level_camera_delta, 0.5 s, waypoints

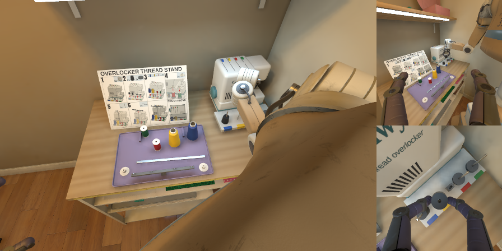R 265 587 589, 22 91 34, 84 0 -54, 28, tips 0 -22 146, 0 22 146. L -321 332 64, 65 14 74, 75 2 -66, 126, tips 0 75 146, 0 -74 147. Base. Head -48 52. Camera 725, 0 79 62, 100 0 0

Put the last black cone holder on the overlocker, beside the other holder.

R501516500500500500486t500515495i500477491 L499500500500500500500 B500500500
